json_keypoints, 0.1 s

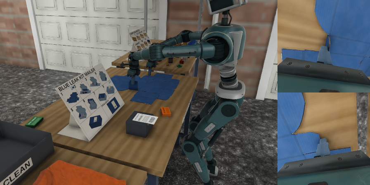R 583 -221 13, 14 -1 -99, 0 -100 1, 0. L 584 129 68, 14 -13 -98, -2 -99 13, 0. Base. Camera -23 1470 666, 35 -84 -42, -92 -38 -1
{"right": {"points": [565.8, -219.9, 132.1, 583.1, -211.2, 13.2, 583.1, -231.2, 13.5]}, "left": {"points": [566.3, 144.7, 185.4, 583.4, 118.8, 69.1, 583.7, 138.6, 66.4]}, "base": [0.0, 0.0, 0.000]}

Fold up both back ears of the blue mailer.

{"right": {"points": [565.5, -217.8, 131.1, 582.8, -207.3, 12.4, 582.9, -227.3, 12.3]}, "left": {"points": [566.8, 112.4, 178.6, 584.1, 85.7, 62.4, 584.4, 105.8, 59.6]}, "base": [0.1, -0.1, 0.000]}
